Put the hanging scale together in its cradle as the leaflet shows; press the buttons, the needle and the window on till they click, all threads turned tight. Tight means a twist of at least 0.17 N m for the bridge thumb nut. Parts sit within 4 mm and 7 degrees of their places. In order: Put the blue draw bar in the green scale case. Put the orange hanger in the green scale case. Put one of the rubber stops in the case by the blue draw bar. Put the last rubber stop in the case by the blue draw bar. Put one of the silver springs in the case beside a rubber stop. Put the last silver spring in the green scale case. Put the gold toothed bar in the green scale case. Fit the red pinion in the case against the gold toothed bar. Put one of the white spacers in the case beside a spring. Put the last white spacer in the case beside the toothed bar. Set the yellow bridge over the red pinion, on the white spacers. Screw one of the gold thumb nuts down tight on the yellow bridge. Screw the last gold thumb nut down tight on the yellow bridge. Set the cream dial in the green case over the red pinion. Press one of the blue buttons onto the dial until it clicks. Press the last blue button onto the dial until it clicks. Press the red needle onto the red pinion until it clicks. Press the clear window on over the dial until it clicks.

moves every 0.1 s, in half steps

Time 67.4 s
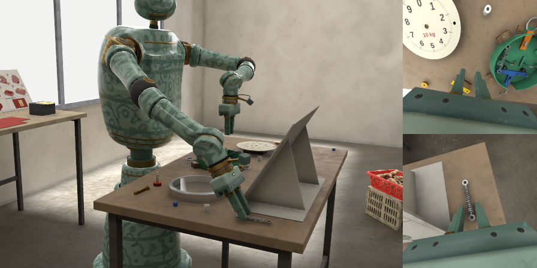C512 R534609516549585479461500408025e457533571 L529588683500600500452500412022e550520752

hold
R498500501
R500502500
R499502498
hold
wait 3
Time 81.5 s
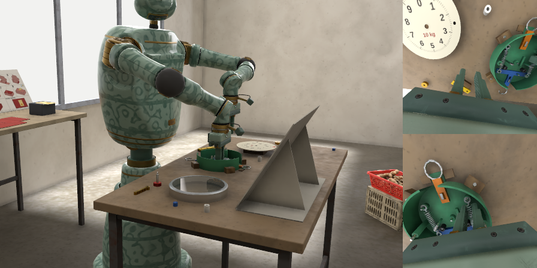C512 R519608634501600501461501408012e475526581 L529588683500600500452500412022e550520752

R500508500
hold
hold
R498500501500500500510
hold
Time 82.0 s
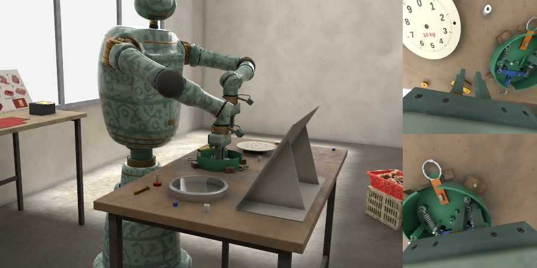C512 R519609634500600501461501408022e475527582 L529588683500600500452500412022e550520752

hold
R500500500
R500498500 L499500503
R500484500 L505500513500496500500
R500468500 L511498526500494500500
R498448501 L518498545500490500500
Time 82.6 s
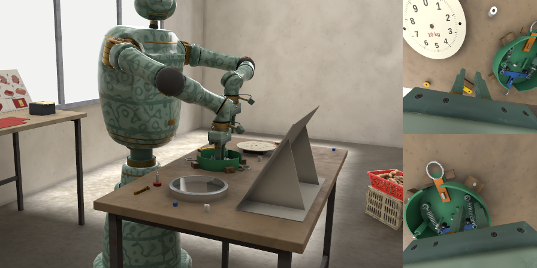C512 R519605634501600501461501408022e475525581 L531588687500600500455500411022e550520755

R498438501 L521498555500486500500
R494442494500504500500 L521500555500486500500
R484458484500512500500 L518500545500490500500
R468476466500524500500 L512500532500494500500
R450492448498534501500 L507498519500496500500
